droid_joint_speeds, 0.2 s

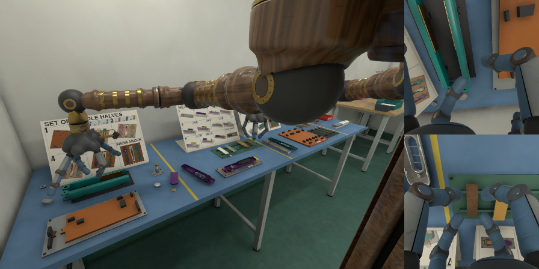R joints 46 77 -95 89 77 -85 -9, 741 -270 870, 0 0 -100, 60 80 0, 51, tips 0 -35 178, 35 0 179, 0 35 179, -35 0 179. L joints -6 78 90 92 -78 -90 -40, 599 642 915, 0 0 -100, -70 -71 0, 41, tips 0 34 177, 141 0 162, 0 -26 176, -145 0 159. Torso joints 324. Base. Camera -125 494 1339, 84 -38 -39, -40 -91 2

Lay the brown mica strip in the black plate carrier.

[-0.01, -0.03, -0.01, -0.02, -0.02, 0.02, -0.01, 0.74, 0.000, 0.000, 0.000, 0.000, 0.000, 0.000, 0.000, 0.000, 0.000, 0.000, 0.000, 0.000, 0.00, 0.00, 0.00, 0.00, 0.00, 0.00, 0.00, 0.85, 0.000, 0.007, 0.011, 0.003, 0.000, -0.003, 0.000, -0.037, 0.020, -0.005, 0.000, -0.006, 0.000, 0.000, 0.000, 0.00]
